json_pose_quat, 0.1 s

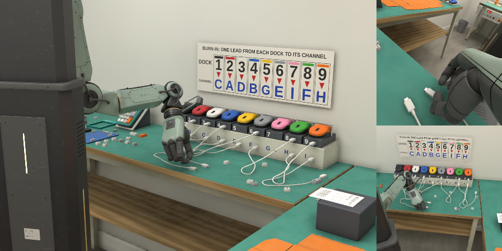R 257 -345 26, 1 -36 -93, -100 9 -4, 6, tips 22 38 129, 24 75 131, 8 52 89, -14 48 79. Base. Camera -1298 -672 552, 95 20 -24, 21 -98 0
{"arm": {"position": [0.257, -0.345, 0.026], "rotation": [0.121, 0.662, -0.727, 0.137], "gripper": 0.006, "thumb": [0.022, 0.038, 0.129], "index": [0.024, 0.075, 0.131], "middle": [0.008, 0.052, 0.089], "ring": [-0.014, 0.048, 0.079]}, "base": [0.000, 0.000, 0.000]}

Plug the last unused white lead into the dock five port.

{"arm": {"position": [0.258, -0.355, 0.009], "rotation": [0.127, 0.629, -0.755, 0.132], "index": [0.023, 0.075, 0.131], "middle": [0.008, 0.053, 0.089]}}
